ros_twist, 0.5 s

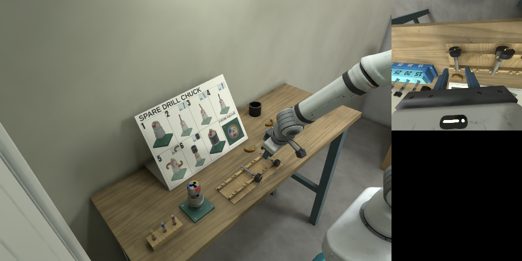R 463 104 965, 38 -15 -91, -1 98 -17, 40. Base. Camera 3 753 1690, 65 -45 -61, -63 -77 -9

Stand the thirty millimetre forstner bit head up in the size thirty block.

twist: {linear: {x: -0.003, y: -0.010, z: -0.058}, angular: {x: 0.00, y: 0.00, z: -0.03}}
gripper: {position: 0.026}
cmd_vel: {linear: {x: 0.000, y: 0.000}, angular: {z: 0.000}}
